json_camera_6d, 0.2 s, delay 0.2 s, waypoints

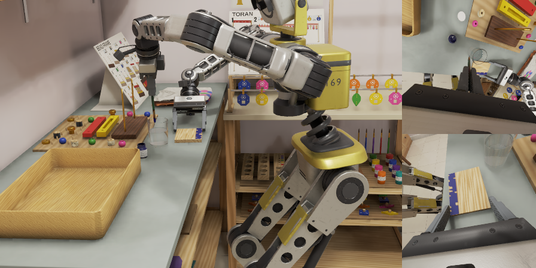R -40 -22 1938, 0 87 -50, -100 2 4, 89. L -148 -132 1673, 4 80 60, 2 -60 80, 5. Base. Camera 591, -4 -95 -31
{"right": {"position": [-0.040, -0.022, 1.938], "rotation": [-0.050, -0.497, -0.866, -0.999, 0.025, 0.043], "gripper": 0.089}, "left": {"position": [-0.148, -0.132, 1.673], "rotation": [-0.999, 0.018, 0.036, 0.018, -0.604, 0.796], "gripper": 0.005}, "base": [0.000, 0.000, 0.000]}

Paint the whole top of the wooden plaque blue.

{"right": {"position": [-0.041, -0.022, 1.937], "rotation": [-0.050, -0.497, -0.867, -0.999, 0.024, 0.043], "gripper": 0.079}, "left": {"position": [-0.080, -0.152, 1.739], "rotation": [-0.999, 0.026, 0.037, 0.003, -0.783, 0.622], "gripper": 0.000}, "base": [0.000, 0.000, 0.000]}
